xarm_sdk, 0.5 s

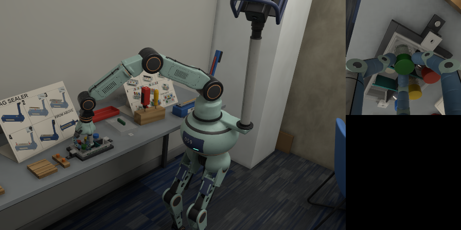R 553 -295 55, 1 -11 -99, 0 -99 11, 28, tips 0 -21 146, 20 11 147, -19 11 147. Base. Camera 1342 917 920, -69 -58 -43, -67 74 8
arm.set_servo_cartesian([553.0, -295.5, 54.9, 173.9, -0.4, 0.1])
arm.set_gripper_position(167)
arm.move_thumb(0.0, -20.8, 146.4)
arm.move_index(19.8, 11.4, 146.6)
arm.move_middle(-19.2, 11.1, 146.6)
base.move(0.0, 0.0, 0.0)

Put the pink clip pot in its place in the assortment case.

arm.set_servo_cartesian([545.3, -300.8, 89.1, 173.9, -0.3, 0.1])
arm.set_gripper_position(289)
arm.move_thumb(0.0, -32.5, 146.3)
arm.move_index(28.8, 16.4, 146.5)
arm.move_middle(-28.5, 16.3, 146.6)
base.move(0.2, 0.0, 0.0)
